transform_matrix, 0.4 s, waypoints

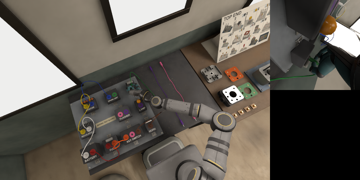R 637 36 73, 93 -19 -33, 22 97 5, 0, tips 14 30 90, 15 48 92, 6 38 53. Base. Camera 282 130 901, 35 -11 -93, -45 -89 -6
matrix: -0.309 0.218 0.926 0.637 0.113 0.975 -0.192 0.036 -0.944 0.046 -0.326 0.073; gripper: 0.000; thumb: 0.014 0.030 0.090; index: 0.015 0.048 0.092; middle: 0.006 0.038 0.053
base: 0.000 0.000 0.000

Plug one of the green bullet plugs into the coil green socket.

matrix: -0.315 0.219 0.924 0.636 0.112 0.975 -0.193 0.035 -0.943 0.043 -0.331 0.058; thumb: 0.019 0.054 0.073; index: 0.021 0.025 0.073
